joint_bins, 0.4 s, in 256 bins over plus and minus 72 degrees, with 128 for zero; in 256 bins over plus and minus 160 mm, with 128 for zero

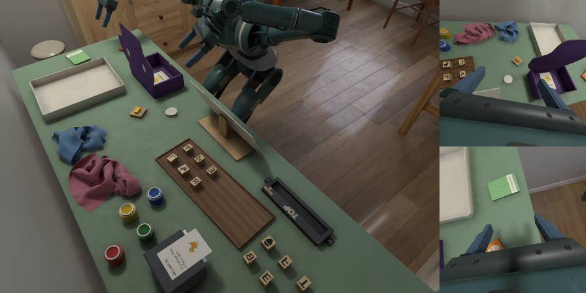R joints 66 78 -42 109 -103 83 27, 492 -413 131, 57 0 -82, 0 -100 0, 88. L joints 13 115 19 129 -72 53 29, 411 263 254, 71 -26 -65, -34 -94 0, 110. Torso joints 203. Base. Camera 820 1041 788, -37 -54 -76, -81 58 -1

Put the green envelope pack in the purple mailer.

136 103 120 122 93 149 168 218 128 128 128 128 128 128 128 255 128 128 128 128
